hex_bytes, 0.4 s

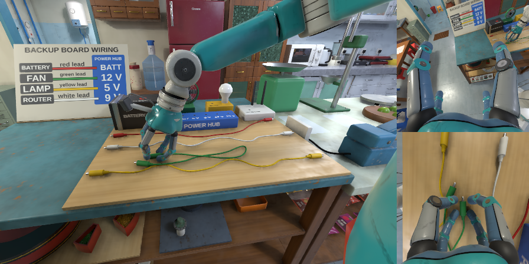R -111 241 342, -37 92 -9, 45 26 85, 27, tips 0 -21 123, 21 0 123, 0 20 123, -19 0 123. L -448 -163 -156, -15 50 85, 82 -42 39, 126, tips 0 73 123, 73 0 123, 0 -73 123, -73 0 123. Base. Head -44 28. Camera 267, 0 47 88, 100 0 0

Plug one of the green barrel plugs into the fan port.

7FE8007FF800800800DCC80086580079B8007FB80079B7FF86D800802800800800800800800000800800800800800800800800800800800800800800800800800
